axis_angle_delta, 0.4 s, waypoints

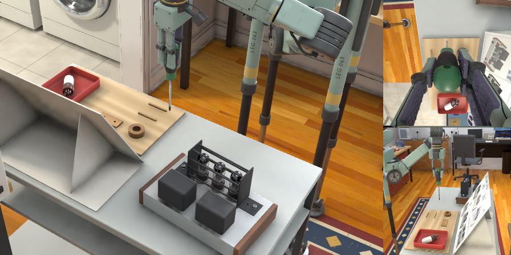R 578 -189 246, 0 -1 -100, 99 -10 0, 31. Base. Camera 1631 356 1037, -69 -32 -65, -45 89 4

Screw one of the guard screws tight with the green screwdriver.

position: 3.1 14.7 1.2; rotation: 0.03 0.01 1.00 15.6; gripper: 1.9
base: 0.0 0.0 0.0
